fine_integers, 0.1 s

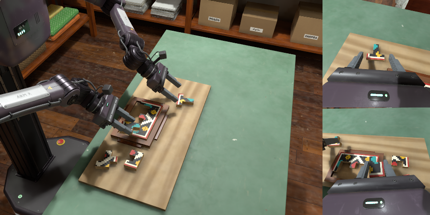R 514 -84 906, 75 16 -64, 20 -98 -1, 42. L 606 156 885, 76 12 -63, 16 -99 0, 77. Base. Camera 829 -714 1668, -22 68 -70, 95 32 2
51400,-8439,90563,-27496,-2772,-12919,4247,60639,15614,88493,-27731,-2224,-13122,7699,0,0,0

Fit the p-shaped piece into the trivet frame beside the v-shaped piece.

50119,-6579,90434,-28204,-773,-13317,3654,60640,15661,88478,-27728,-2216,-13126,7699,2,-9,1
